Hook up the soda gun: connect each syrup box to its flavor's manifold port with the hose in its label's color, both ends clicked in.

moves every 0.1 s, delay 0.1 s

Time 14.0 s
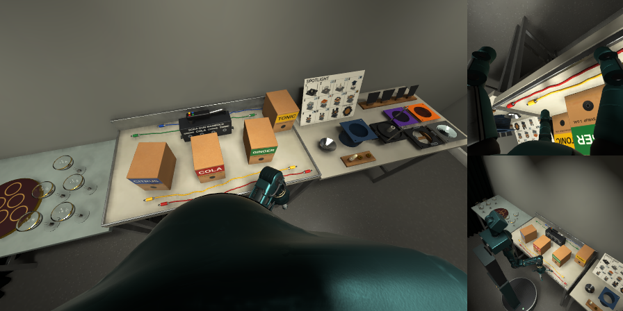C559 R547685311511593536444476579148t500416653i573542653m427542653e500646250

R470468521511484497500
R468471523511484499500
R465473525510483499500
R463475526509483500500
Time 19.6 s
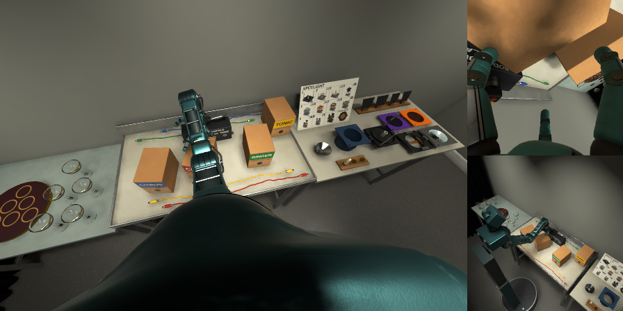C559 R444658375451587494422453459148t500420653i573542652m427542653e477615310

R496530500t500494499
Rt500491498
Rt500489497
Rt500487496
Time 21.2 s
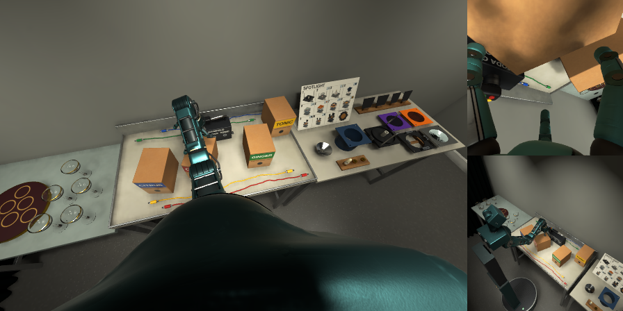C559 R444659371456590500421462453148t500406648i573542652m427542653e476620303

R498496498t500510504
R497491498t500511504
R495486496499500498500t500509503
R493486493499500494500t500502501
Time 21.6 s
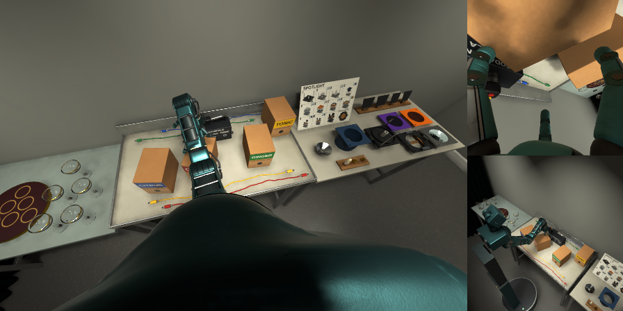C559 R444657371455590500421460453148t500416653i573542652m427542653e477619304

R490491491498500488500t500499500
R489498491498500484500
R489503491498500481500
R490504491498500480500
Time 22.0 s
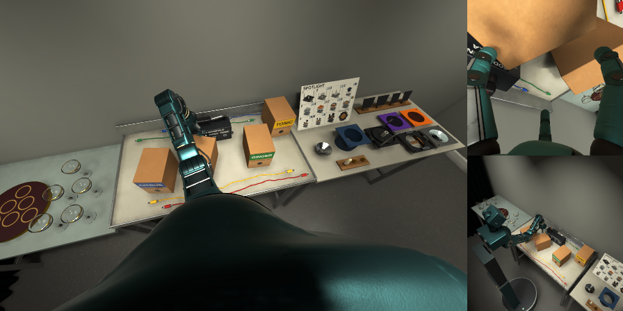C559 R440654367473596497415475454148t500417653i573542652m427542653e469616305

R491503491498499481500
R492504492498499484500
R493503494499500487500
R496502496500500491500
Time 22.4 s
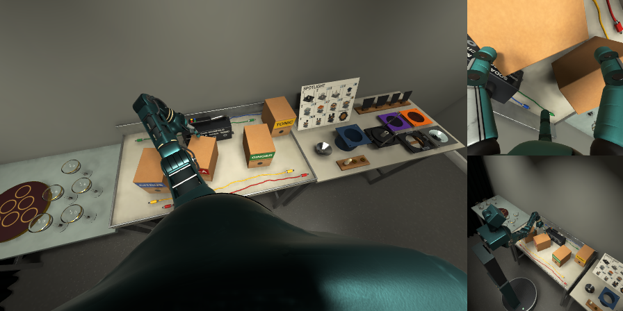C559 R437656364500600494411497454148t500416653i573542652m427542653e459609305

R498501498500500495500
R499501499
hold
hold
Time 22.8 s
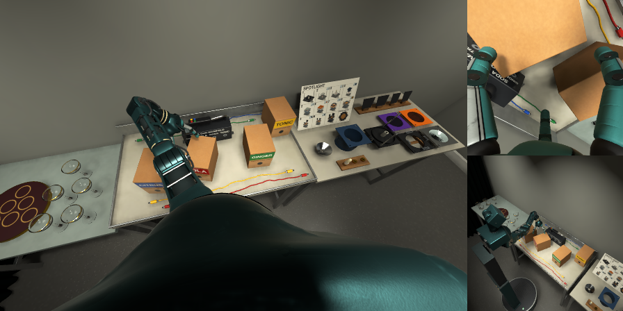C559 R436656363506600494411503454148t500416653i573542652m427542653e455605305

R501500500 B504500501
B515500501
B530500500
B543500500
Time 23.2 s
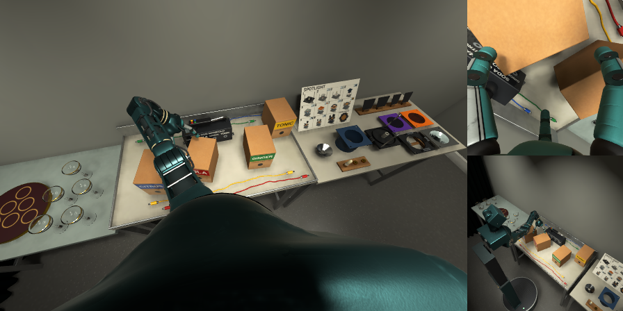C559 R436655364506600494411503454148t500416653i573542652m427542653e455606306

B549500500
R499504506499500499500 B547500500
B536500500
B520500500
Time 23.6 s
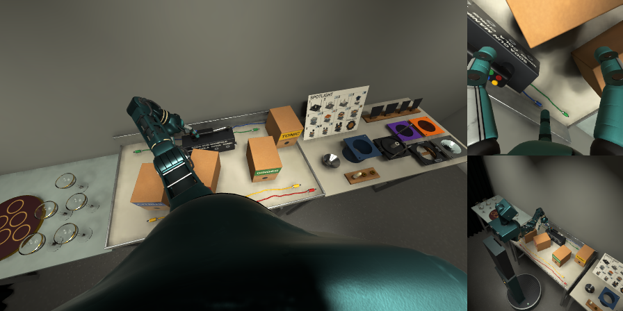C560 R437657362507599493411503454148t500416653i573542652m427542653e456605300

hold
hold
hold
hold
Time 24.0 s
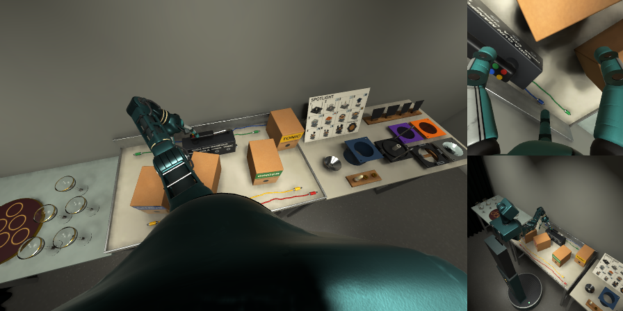C559 R436656363507600494411503454148t500416653i573542652m427542653e454605307

hold
hold
hold
hold
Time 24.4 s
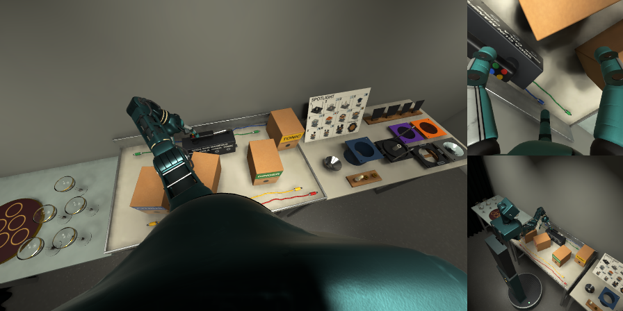C560 R437657362507600493411503454148t500416653i573542652m427542653e455605303

hold
hold
Rm507496501
Rm522487506
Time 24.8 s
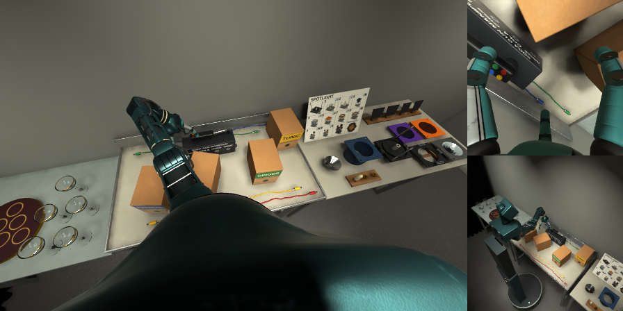C559 R436656363507600494411503454148t500416653i573542652m427542653e455605306

Rm524486505
Rm524486503
Rm524486500
Rm520488498
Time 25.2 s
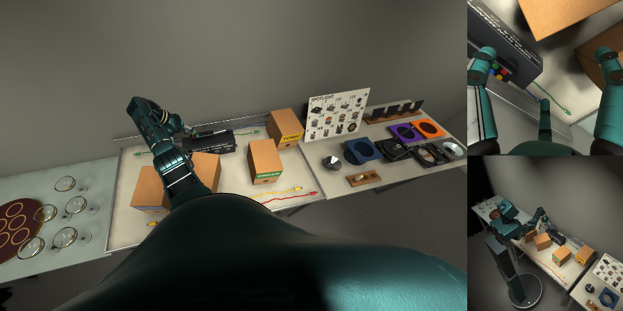C559 R436656363507600494411503454131t500416653i573542652m454527658e455605305

Rm516491497
Rm511494496
Rm507496496
hold
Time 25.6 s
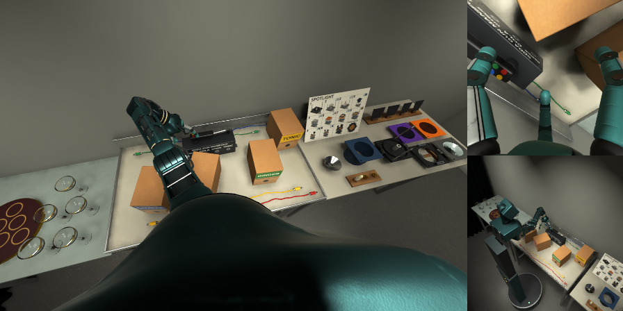C559 R436656363507600494411503454116t500416653i573542652m473515654e455605305

Rm502499499
Rt500499500
hold
hold
R502503496t500499499
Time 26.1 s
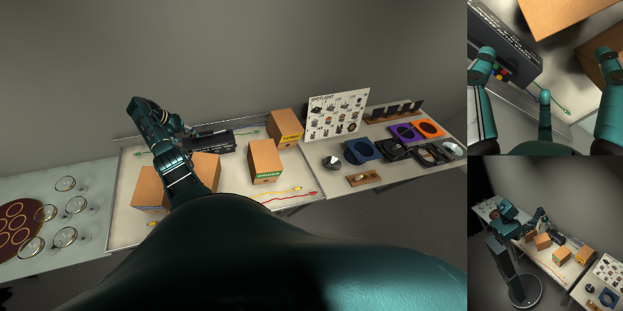C559 R436656363507600494411503454114t500415653i573542652m476514652e455605305

R504507490500499499500
R507513482500498499500
R509517478501498499500
R508523481501498499500
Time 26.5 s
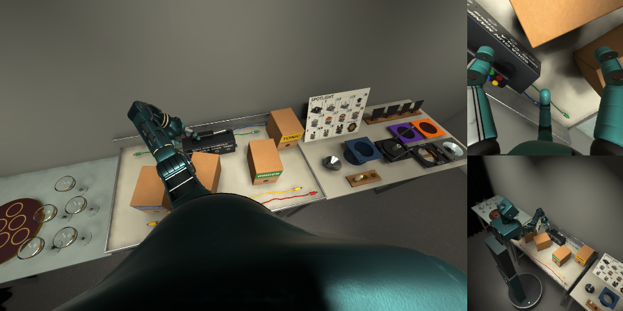C559 R438659359508600494412504453115t500415652i573542652m476514652e457611301

R505527488500498499500
R502527495
R500525499
R500520500
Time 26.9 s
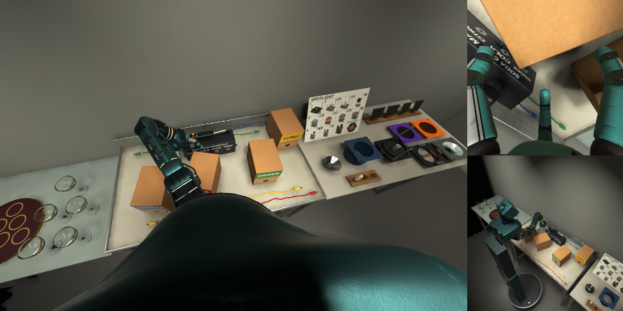C559 R440672353509599495413505451115t500415652i573542652m476514652e460620295

R500515500
R500507500
R500502500
hold
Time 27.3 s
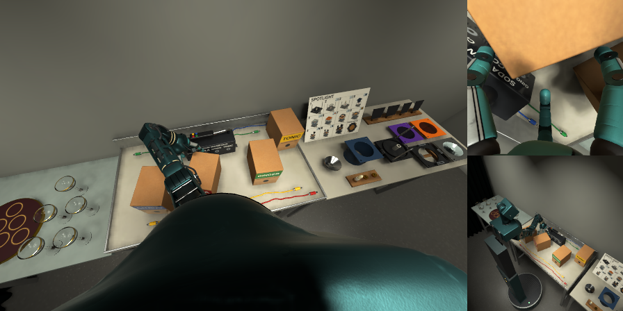C559 R440677353509599494413505451115t500415652i573542652m476514652e460620295

hold
R503499497
R505499493
R506500490
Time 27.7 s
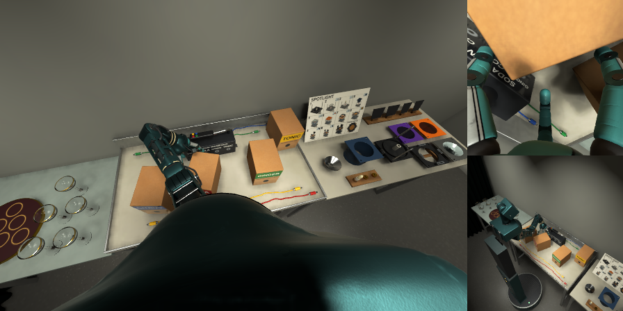C559 R441677352509599495413505451115t500415652i573542652m476514652e460620294

R506500489500499500500
R504500489500498500500
R503501488499498500500t500497500
R504501486499498499500t500502502
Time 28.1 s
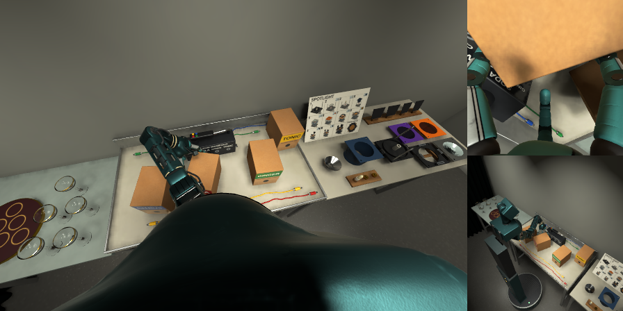C559 R443677348508600495414505449115t500412651i571541653m476514652e463625290

R506501483500498499500t500506504i504502499
R508501480500498499500t500507504i508504497
R509502478499497499500t500508504i511506495
R509502478499498498500t500510505i514508494
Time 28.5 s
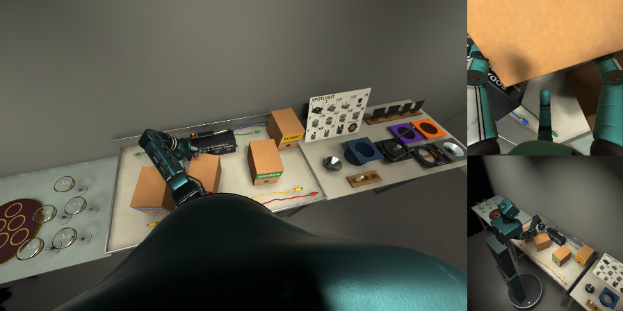C560 R443676345508600496417504445117t500408650i570540654m476514652e465628285

R510502477499498498500t500511505i516509492
R510502477499498499500
R511502477499498499500
R511502477498499499500t500504499i499500499
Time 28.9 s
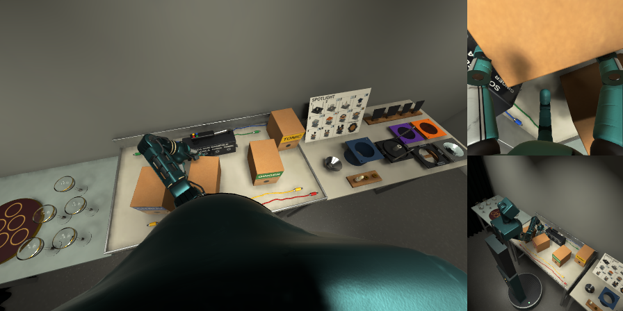C560 R444676340509600497420505440118t500411652i574543653m476514652e467631281

R511502478498499499500t500502497i500500498
R512502478498499499500t500500496
R511501479499500499500t500500498i501501498
R511500480501500499500t500501502i504502498
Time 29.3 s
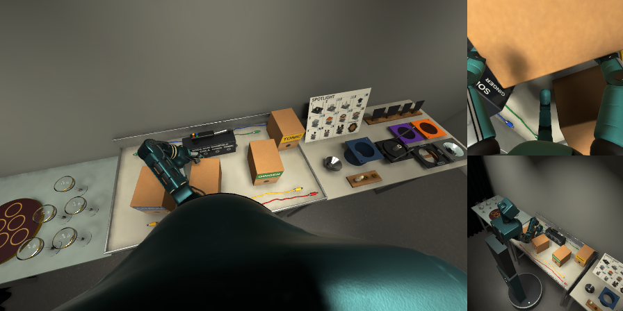C560 R445677335509599495424504435117t500409647i570541652m476514652e469634276

R510499481501500499500t500515508i506504498
hold
hold
R507501489
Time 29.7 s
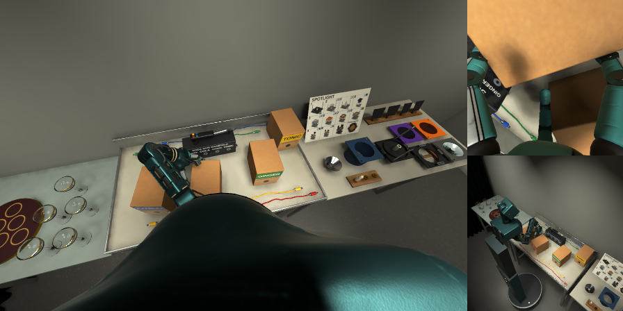C560 R446676333509600497425505434117t500412651i573542652m476514652e470636275

hold
hold
R506501488499501500500
R506501485499500500500
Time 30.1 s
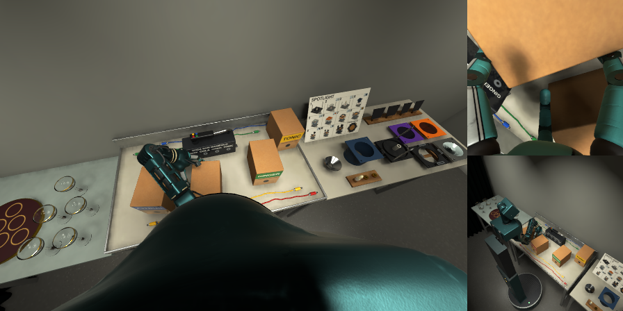C559 R446676332510600498426506433116t500415652i575543651m476514652e471636274

R507502482498500500500t500495499i497498502
R508502480499500500500t500498500i495497503
R509502479499500499500t500500501i494497504
R508501481499500500500t500502502
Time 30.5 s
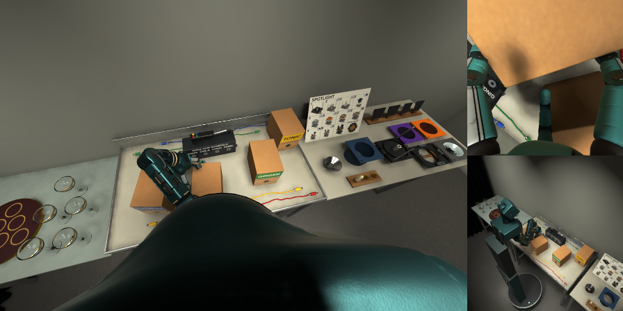C560 R447676328510599498428506431119t500408650i572542653m476514652e472638271

R507501483499500500500t500504503i498499502
R506502484500500500500t500508504i500500499
R506502484500500500500
R507502483500500500500
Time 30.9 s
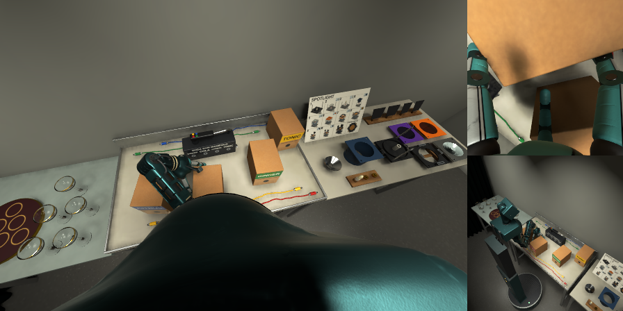C560 R448676323510599497431505428119t500406650i571541654m476514652e475640267

R507502482500499500500
R507502481500499499500
R507502482500500499500
R507502484499500500500
